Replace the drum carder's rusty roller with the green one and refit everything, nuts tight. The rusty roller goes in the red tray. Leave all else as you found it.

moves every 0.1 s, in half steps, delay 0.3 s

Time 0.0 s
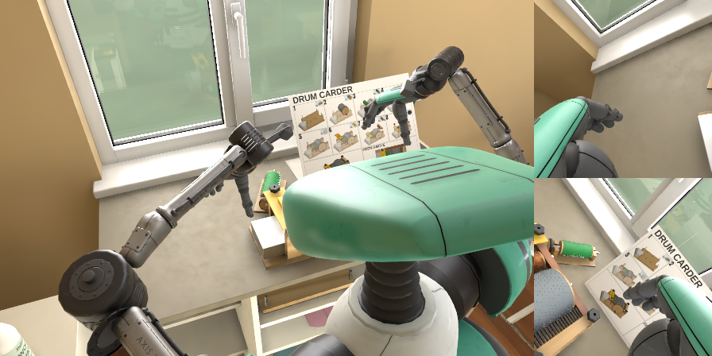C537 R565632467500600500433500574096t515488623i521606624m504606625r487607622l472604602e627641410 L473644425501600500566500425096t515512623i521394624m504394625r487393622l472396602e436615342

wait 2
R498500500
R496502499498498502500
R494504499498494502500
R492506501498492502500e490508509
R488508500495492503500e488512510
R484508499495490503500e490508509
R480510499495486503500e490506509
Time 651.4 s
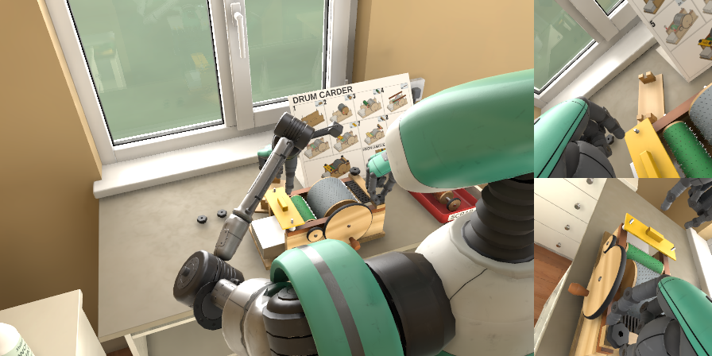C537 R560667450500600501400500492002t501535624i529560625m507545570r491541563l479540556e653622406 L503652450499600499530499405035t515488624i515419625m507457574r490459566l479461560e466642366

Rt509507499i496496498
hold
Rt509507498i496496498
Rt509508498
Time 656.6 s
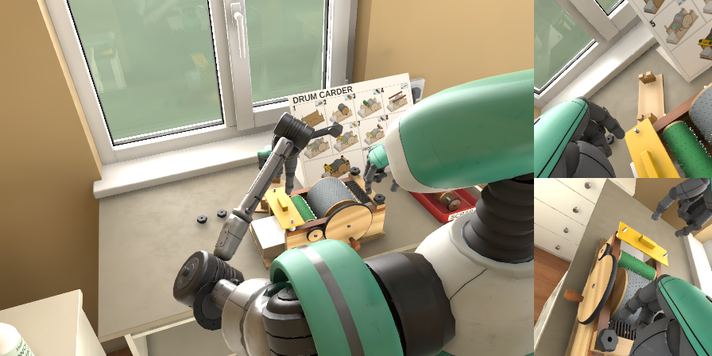C537 R560661449500600501400500492046t515509626i516588628m505552604r490540566l478539559e653620407 L503652450499600499531499405035t515488624i515419625m507457574r490459566l479461560e466642366

Rm501511499
hold
R500500500500498500500t500508501i500497500m500496499
R497498503500486500500t500512502i500491501m500489500
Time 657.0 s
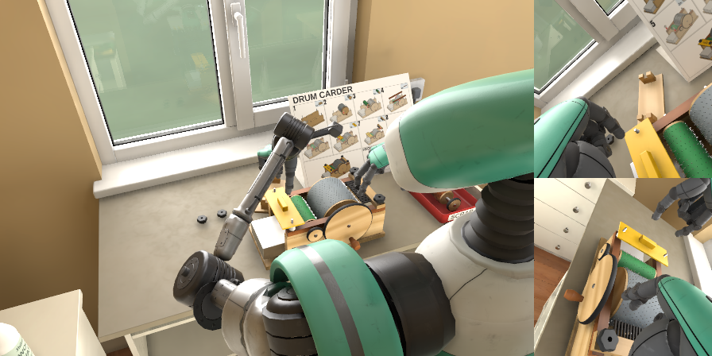C537 R560661449500600501400501492096t515489623i523604625m506600626r490540566l478539559e653620407 L503652450499600499531499405035t515488624i515419625m507457574r490459566l479461560e466642366

R497496505500472500500t500513501i501490500m500488500
R495496505500466502500t500512500m500488500
R494498507498468501500t499510500i500498498m500488500
R496496507498468500500t499511500i500494499m500488500
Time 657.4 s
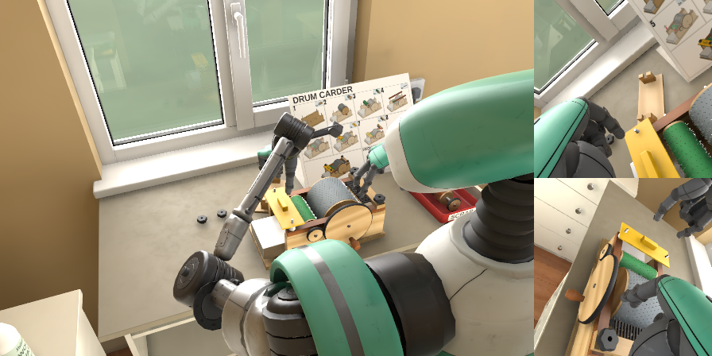C537 R560660450500600501401500485083t515497625i523595627m506596625r490540566l478539559e651620408 L503651450499600499531499405035t515488624i515419625m507457574r490459566l479461560e466642366

R497496505500468500500t500512500i500489500m500488500
R495496505500468500500t500510500i500489500m500489500
R497498505500470500500t500508500i500489500m500495500
R498498501500482500500t500502500i500494500m500497500
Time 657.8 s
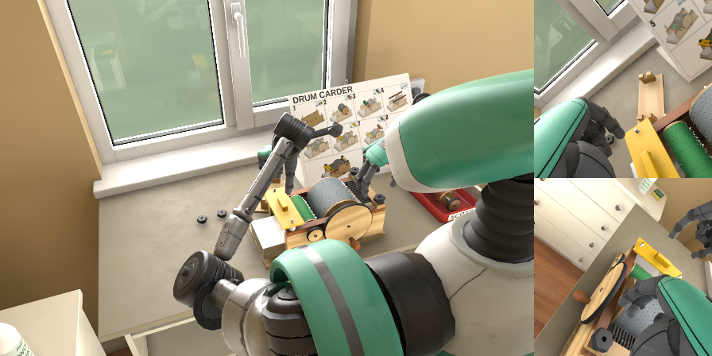C537 R559660451499600500408500461059t515511625i524588626m506581625r490540566l478539559e644622412 L503652450499600499531499405035t515488624i515419625m507457574r490459566l479461560e466642366

Rt500503500i500495500
Rt500501500i500498500m500498500
Rt501506499i500496499m500496499r500500498l501500499
R502502499t500502500i500498500m500499500r499500500l501500500
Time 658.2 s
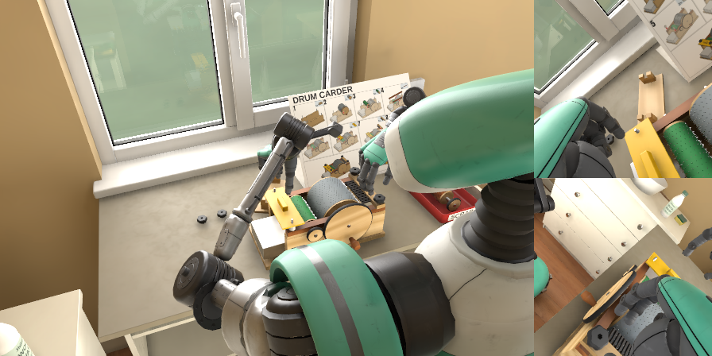C537 R558659452499600500416499445040t515519625i524576626m506573625r490540566l478539559e640622414 L502652450499600499531499405035t515488624i515419625m507457574r490459566l479461560e466642366

R508510494t500500499m500501500l500500501
R511518488t500498500r500500501
R511524488e514500493
R508530494
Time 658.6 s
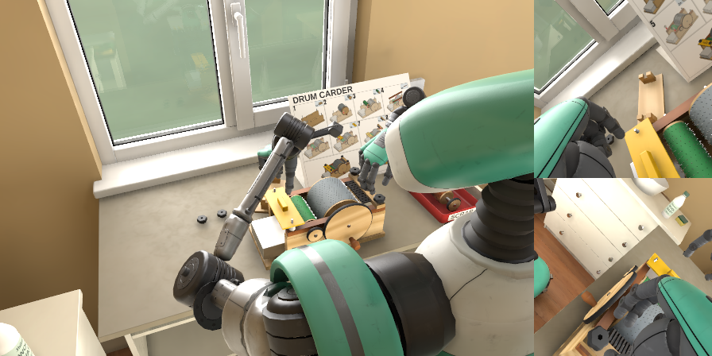C537 R559660452499600501416500446034t515523624i524573625m506571625r490540566l479539559e641622414 L502652450499600499531499405035t515488624i515419625m507457574r490459566l479461560e466642366

R502526499
R500522498500500498500
R498510500
hold
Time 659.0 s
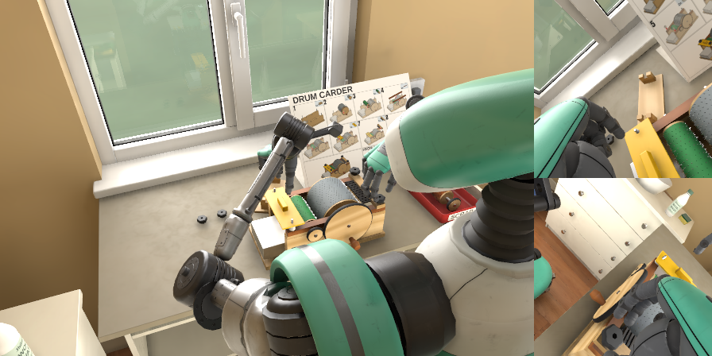C537 R560666450499600500416500446036t515521624i524573626m506572625r490540566l478539560e643623412 L503651450499600499530499405035t515488624i515419625m507457574r490459566l479461560e466642366

hold
Ri500498500
R500500498t500505500i500494500m500495500
R501500496
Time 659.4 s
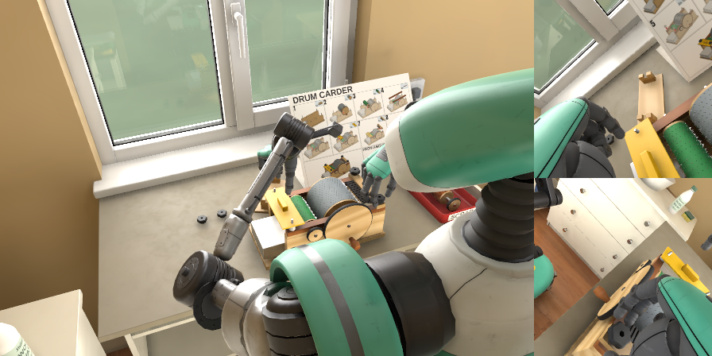C537 R560668450500600501416500446036t515521624i524572626m506572625r490540566l478539560e643624412 L503652450499600499531499405035t515488624i515419625m507457574r490459566l479461560e466642366

Ri500494500m500495500
Rt500504500i500494500m500495500
Ri500494500m500498500
Rt500504500i500494500m500501500
Rt500499500i500498499m500499499
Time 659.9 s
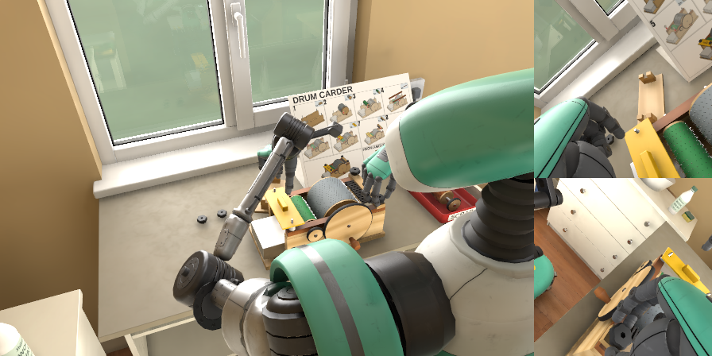C537 R560668450500600501416500446025t515526624i524566626m506568625r490540566l478539560e643624412 L502652450499600499531499405035t515488624i515419625m507457574r490459566l479461560e466642366

Rt501512496i499493497m500492497r500500498l501500499
R500500500500504500500t502520493i498489496m500489496r500500497l501500497
R500498500500526500500t502522493i498487496m499488496r500500497
R500498500500548500500t502523492m499487495r500500497l501500497
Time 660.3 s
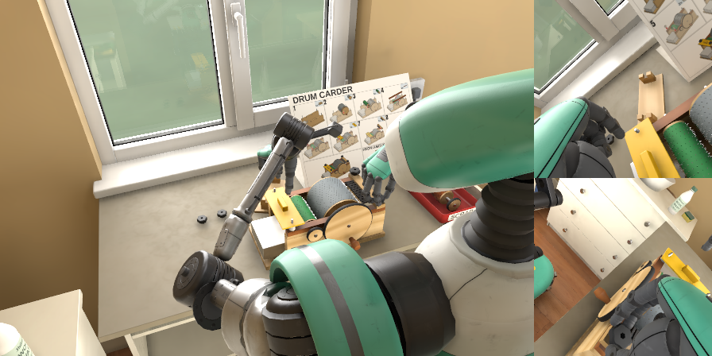C537 R560668450500600501416500446022t515528624i524562626m506567625r490540566l478539560e643624412 L502652450499600499531499405035t515488624i515419625m507457574r490459566l479461560e466642366

R500498502500558500500r500500497
R500498502502560500500t503526490i497487495m500485494r500500497l500500498
R499498504502562500500t504529488i497486494m500484493r500500497l500500498
R501498504502562500500t505532486i496484493m499482492l500500498
